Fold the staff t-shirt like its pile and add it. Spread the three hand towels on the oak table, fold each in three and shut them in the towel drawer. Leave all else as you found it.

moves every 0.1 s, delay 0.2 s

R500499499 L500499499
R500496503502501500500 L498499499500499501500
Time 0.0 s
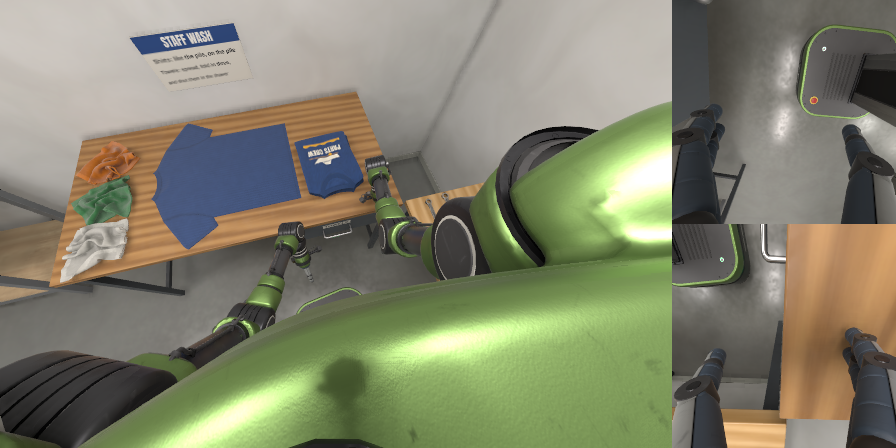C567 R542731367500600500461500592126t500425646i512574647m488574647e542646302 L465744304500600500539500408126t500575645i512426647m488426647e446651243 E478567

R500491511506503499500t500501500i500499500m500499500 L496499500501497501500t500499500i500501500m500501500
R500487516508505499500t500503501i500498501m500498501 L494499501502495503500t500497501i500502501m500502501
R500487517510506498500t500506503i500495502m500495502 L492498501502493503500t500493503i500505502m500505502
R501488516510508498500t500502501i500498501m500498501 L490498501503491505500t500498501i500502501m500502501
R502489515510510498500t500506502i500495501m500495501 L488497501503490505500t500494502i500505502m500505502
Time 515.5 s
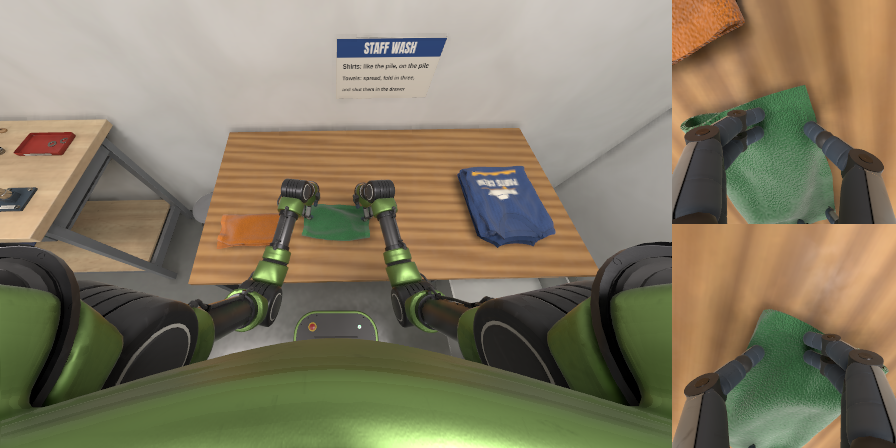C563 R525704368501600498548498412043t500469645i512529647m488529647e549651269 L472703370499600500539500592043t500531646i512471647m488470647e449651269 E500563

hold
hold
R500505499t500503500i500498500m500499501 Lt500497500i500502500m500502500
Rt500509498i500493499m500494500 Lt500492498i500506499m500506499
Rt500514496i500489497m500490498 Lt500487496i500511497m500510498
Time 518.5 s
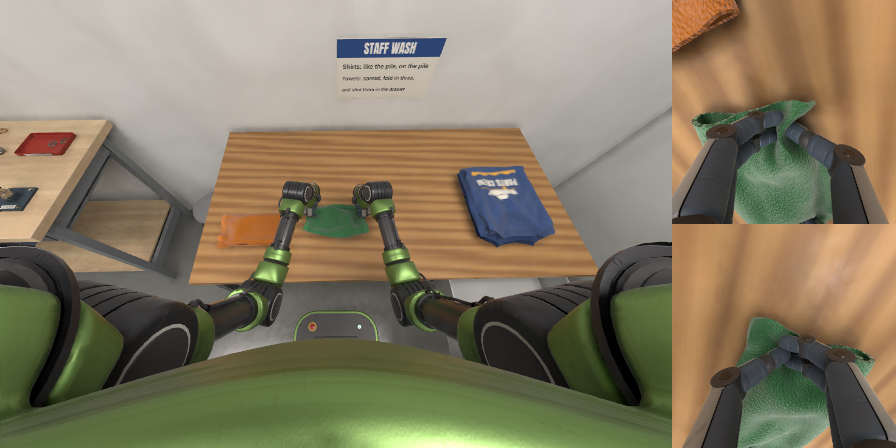C563 R523705369501600498548498412000t500498640i512503643m488506643e549651270 L473705370500600500538500592003t500509641i512491644m488487644e449651270 E500563

Rt500512493
Rt500513493
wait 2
R500502499i500488494m500486494 L501500499
R500500499 L501498500
R500498499 L501496500
R500495499i500489495 L500494500
R500493499t500508496i500493497m500491496 L500491501
R500491499501499500500t500495502i500504501m500502501 L500489501m500515494
R500490499501497500500t500487505i500511503m500509503 L500488502
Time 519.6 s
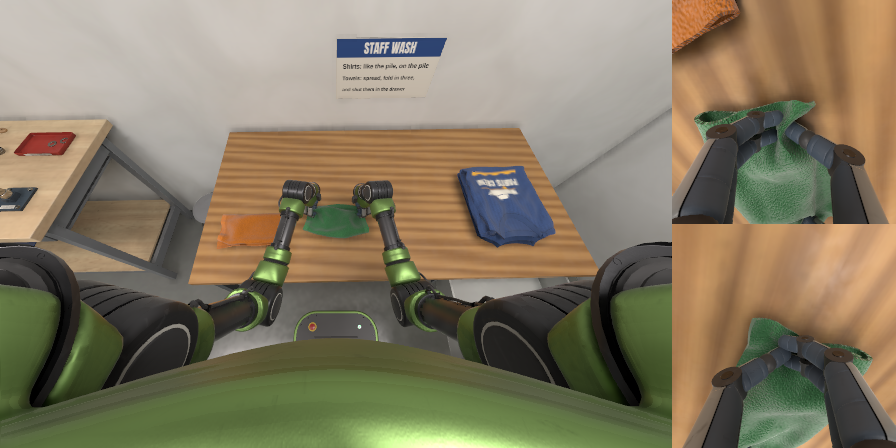C563 R523704369501600498548497412000t500499640i512503644m488505644e549651270 L473703370500600500538500592002t500509641i512491644m488488644e449651269 E500563

R499490500501496500500t500486505m500509503 L500488502
R499491501501496500500t500486503i500512502m500512502 L500488502
R499492502501497500500t500494501i500505501m500505501 L500489503
R499492503501497501500t500491500i500509500m500509500 L500489503
R498492504501496501500t500497500i500504500m500504500 L501490504
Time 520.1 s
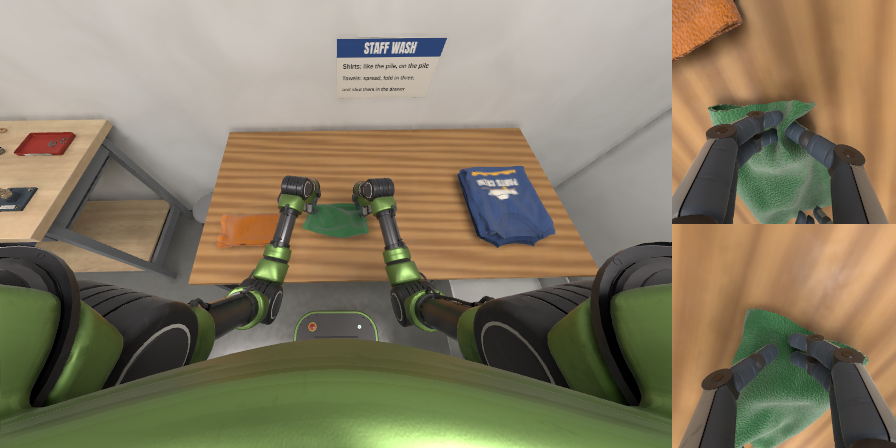C563 R523700369501600499551499414015t500483646i512515647m488516647e549651270 L473699371500600500538500592002t500509641i512491644m488488644e449650270 E500563

R498493504t500492500i500509500m500509500 L501490504
R497494504500497500500t500497500i500504500m500503500 L501491503
R498496503500497500500t500493500i500507500m500506500 L501492502
R498497502 L500494502
Rm500504500 L500496501
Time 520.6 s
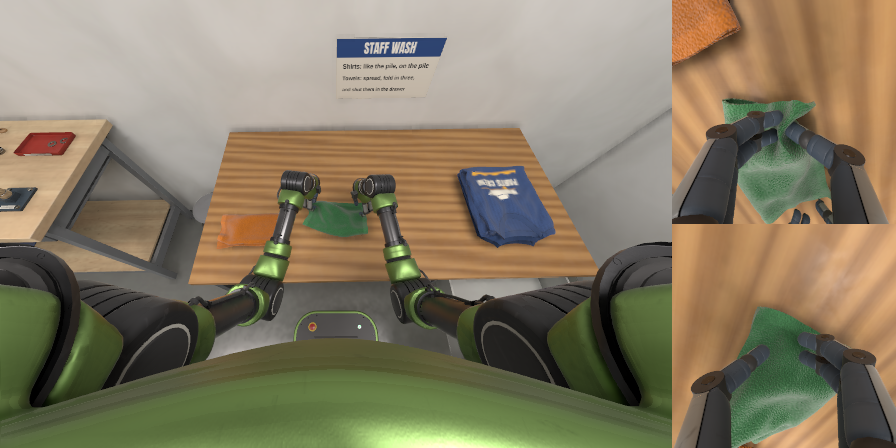C563 R522698371500600499555499417032t500475646i512524647m488524647e549650271 L474695373500600500538500592002t500509641i512491644m488488645e449650272 E500563

Rt500499500
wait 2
R499500500500499500500
R498501502499498499500t500499500i500501500m500501500
R497503503499497499500
R496506504498496498500
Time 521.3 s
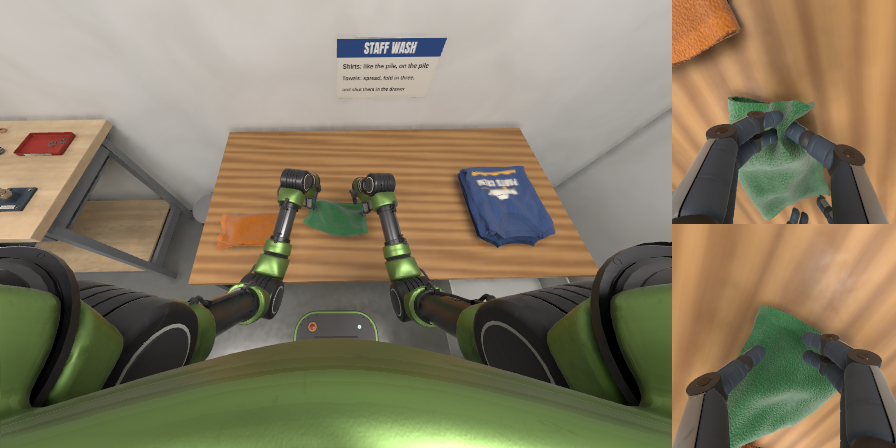C563 R522697371500600499557500417040t500471646i512528647m488528647e549650272 L474694373500600500538500592002t500509641i512491644m488488645e450649273 E500563

R496508504497495498500
R497510503497495498500
R498512502497496498500
R499513501498497498500
R500512500
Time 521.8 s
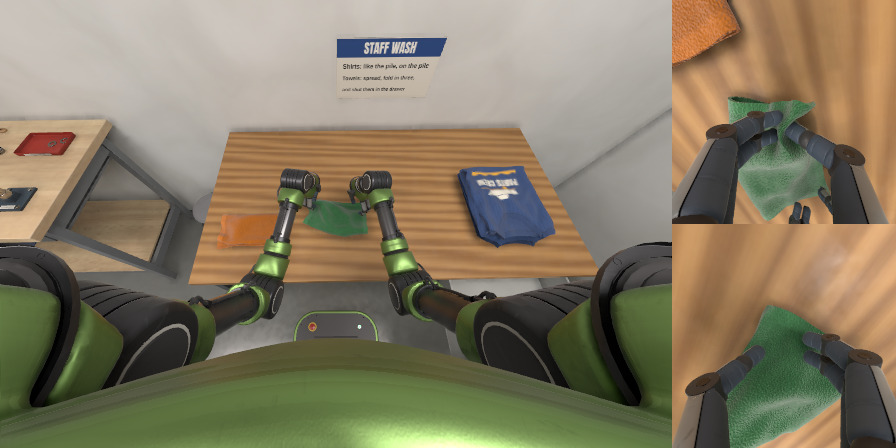C563 R521700373503600496561495421042t500470646i512529647m488529647e548649276 L474694373500600500538500592002t500509641i512491644m488488645e450649273 E500563

R500511499
hold
Rt500501500i500499500m500499500
Rt500501500
Rt500505499i500496499m500496499
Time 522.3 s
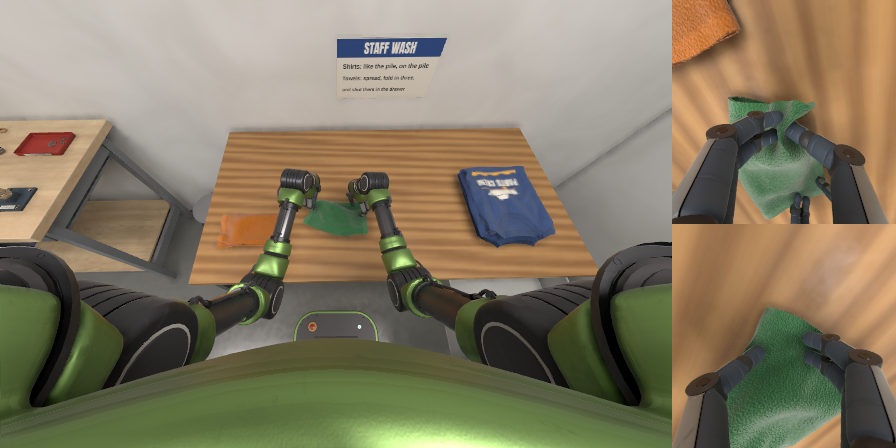C563 R520704374504600494563493423042t500470646i512529647m488529647e547648278 L474694373500600500538500592002t500509641i512491644m488488645e450649273 E500563

R500504499t500512497i500491498m500490498
R500504499501500501500t500519494i500485496m500485496
Rt500522492i500482495m500480495
R500502499502500501500t500517494i500485496m500483496
Rt500508498i500492498m500490499
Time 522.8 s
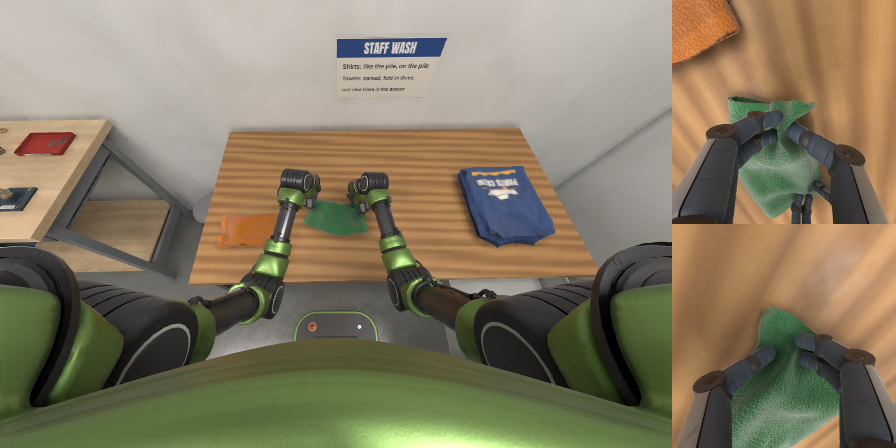C563 R520705374504600495563493423016t500485641i512517644m488520644e547648279 L474694373500600500538500592002t500509641i512491644m488488645e450649273 E500563

R500501499502500501500t500500502i500498501m500496501
Rt500496503i500502502m500500502
R500502500502500502500t500490505i500506503m500504503
Rt500487506i500509504m500508504
R500503500502500502500t500491505i500506503
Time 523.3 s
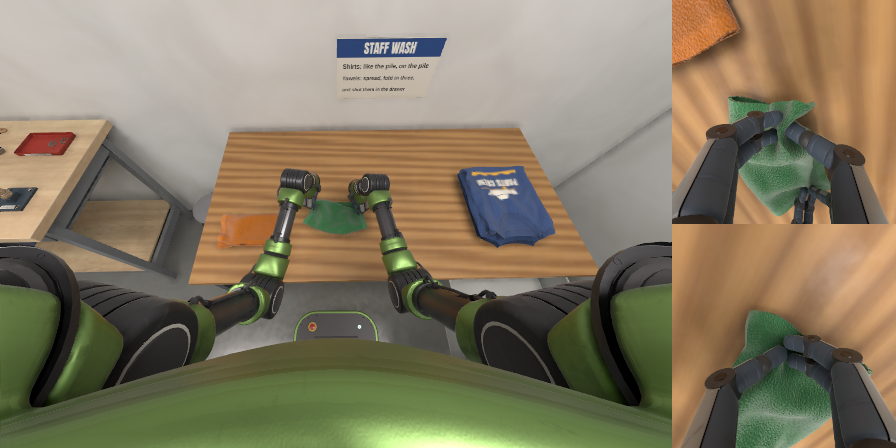C563 R520705374503600497563496423000t500493640i512509643m488510643e548648278 L474694373500600500538500592002t500509641i512491644m488488645e450649273 E500563

R500503499502500501500
R500503498502500501500t500503499i500497499m500502502
R500504499t500511496i500492497m500496500
Rt500517492i500487495m500491498
Rt500519490i500484494m500486496
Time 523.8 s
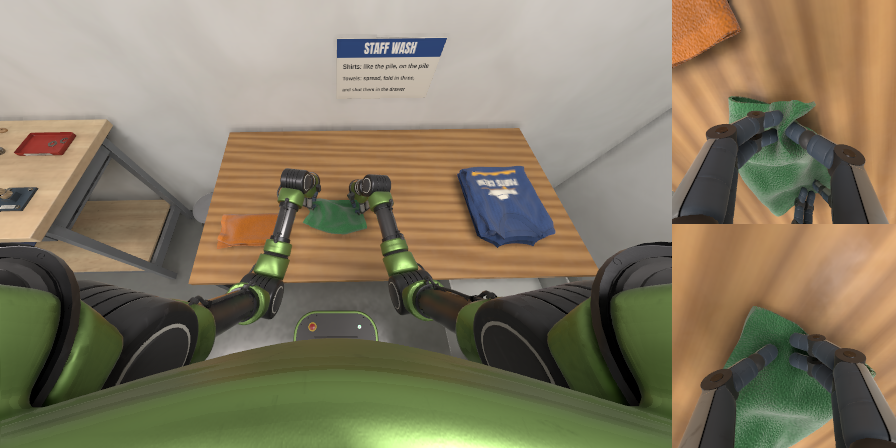C563 R520705374501600499564499423010t500485645i512514646m488512644e548649277 L474694374500600500538500592002t500509641i512491644m488488644e450649273 E500563

Rt500515492i500487495m500487496
Ri500490496m500489496
Ri500490496m500489496
R499502499501500500500t500511495
hold
Ri500490495m500489496
Rt500512494i500489495
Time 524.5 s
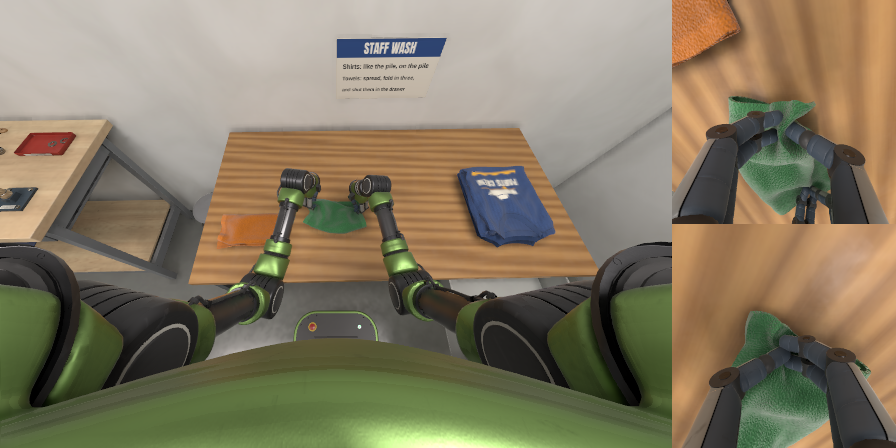C563 R520705374500600499564499423000t500498639i512504643m488506642e548649277 L474694374500600500538500592002t500509641i512491644m488488644e450649273 E500563

R500503499m500488496
hold
Rt500512493i500488494
Rm500487495
Rt500513493
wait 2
R499499499
R499495499t500511494i500489495m500489495
R499492499499501500500t500506497i500493497m500493497
R500490499498502499500t500504498i500495498m500495498
R500489499496504498500t500501500i500498499m500498500
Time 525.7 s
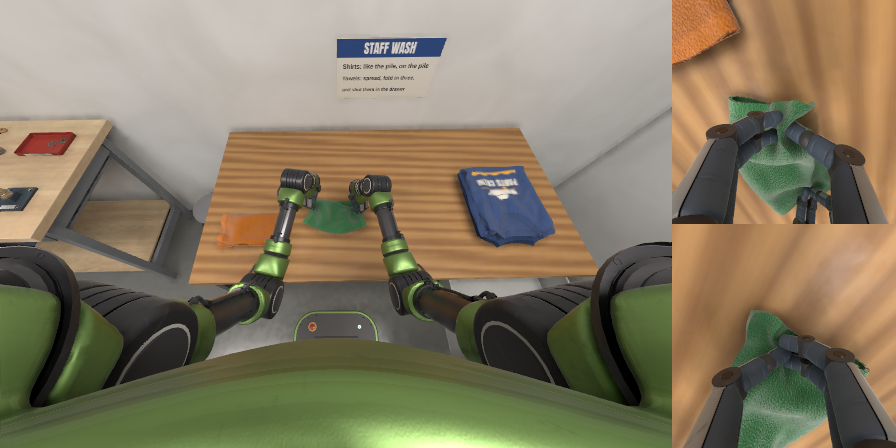C563 R520704374500600500564500423000t500499641i512504644m488505643e548649276 L474694374500600500538500592002t500509641i512491644m488488644e450649273 E500563

R499490500495505496500t500493503i500505502m500505502
R499492500494506496500t500485504i500513502m500512502
R499494501494506495500t500488504i500509502m500508502
R499496500493506495500t500486502i500513501m500512501
R498496501493506495500t500494501i500505501m500505501
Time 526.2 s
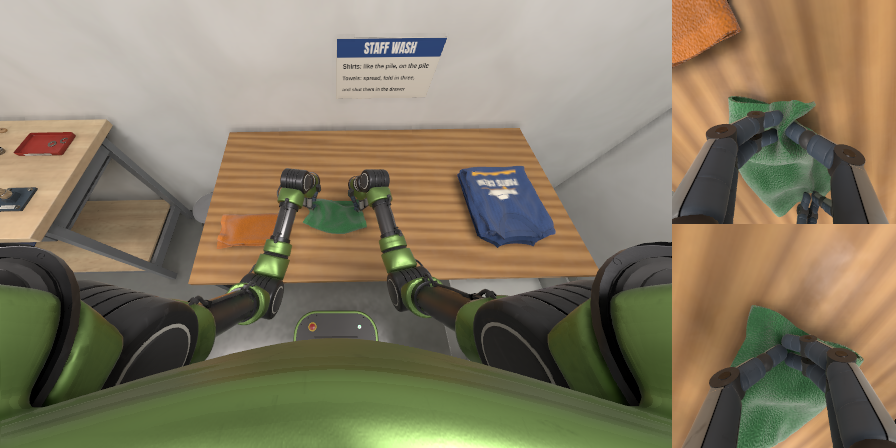C563 R520701374503600494560493420000t500492643i512509645m488509645e547648279 L474694373500600500538500592002t500509641i512491644m488488644e450649273 E500563

R498497501493506496500t500490500i500510500m500510500
R499497501494505496500t500496500i500504500m500504500
R499498501494505496500t500492500i500509500m500508500
R499498501494505496500t500497500i500504500m500504500
R499499500495504497500t500494500i500506500m500506500
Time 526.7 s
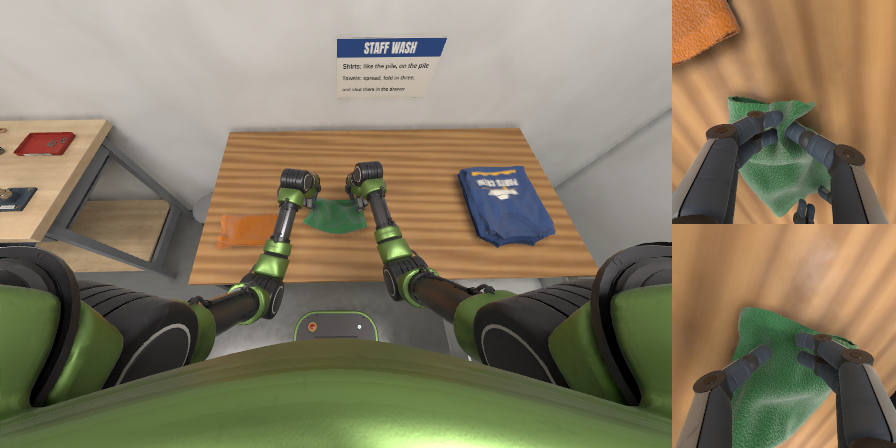C563 R519700375509598484552482416029t500476646i512522646m488522646e544645285 L474694373500600500538500592002t500509641i512491644m488488644e450649273 E500563

R499499500496503497500
hold
hold
hold
hold
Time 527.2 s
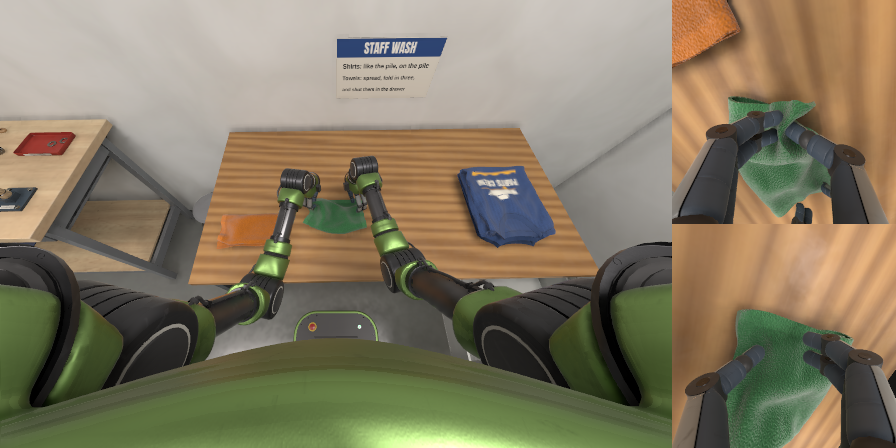C563 R519699375513596476546473415042t500470646i512529647m488529646e543643289 L474694373500600500538500592002t500509641i512491644m488488644e450649273 E500563

R500501500
R500502501
R500505503499500500500
R500506503498500499500
R500507504498500499500
R500507503498500499500
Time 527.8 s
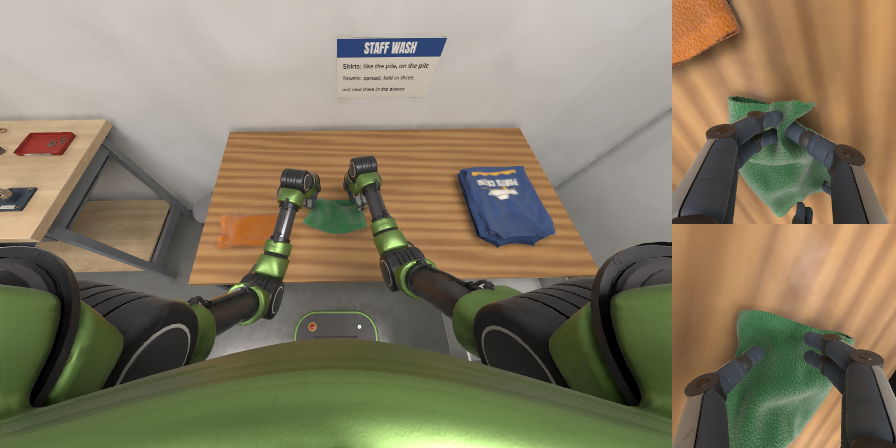C563 R519700375513596476546473415043t500469646i512529647m488529646e542642290 L474694373500600500538500592002t500509641i512491644m488488644e450649273 E500563

R500506503
R500505502499500499500
hold
R501502500
R501502502 L501499502
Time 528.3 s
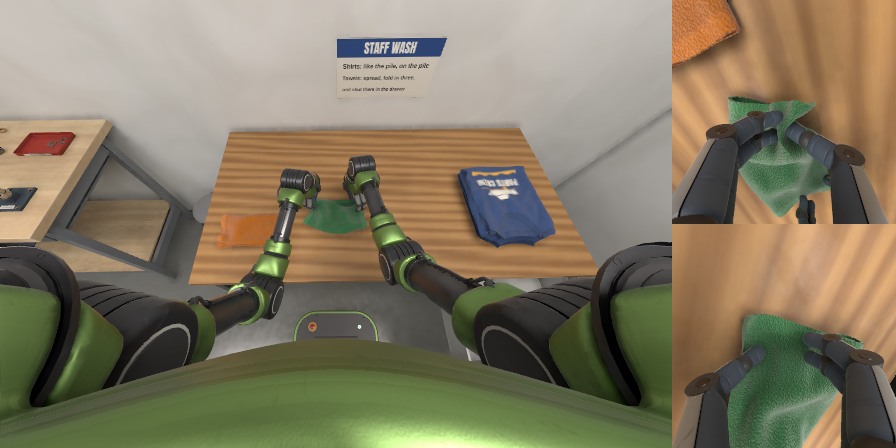C563 R519703377514595473545470416042t500470645i512529647m488529646e541640293 L474694373500600500538500592002t500509641i512491644m488488644e450649273 E500563

R501502504 L501499505
R501501507500500500500t500497501 L500499508
R502501510t500496501 L500500511
R502501512t500495501 L499500513
R502501514501500500500t500494501 L499499514
